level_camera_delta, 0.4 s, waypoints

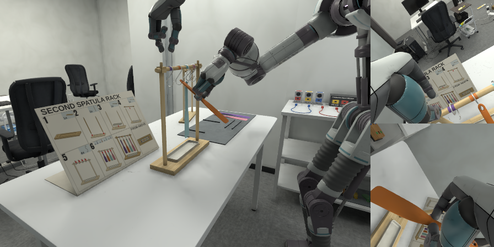R 50 154 786, -46 85 25, -52 -3 -85, 0, tips 25 43 133, 27 72 135, 9 55 79. L -65 -30 762, 0 100 0, 89 0 -46, 7, tips 22 -38 153, 24 -77 155, 8 -54 93. Base. Camera 420, 0 30 95, 100 1 0

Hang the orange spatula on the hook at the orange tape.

R489517506509500514499t500507497i501493496m500500500 L501500500500500500499t500500500i500500500m500500500 B500500500
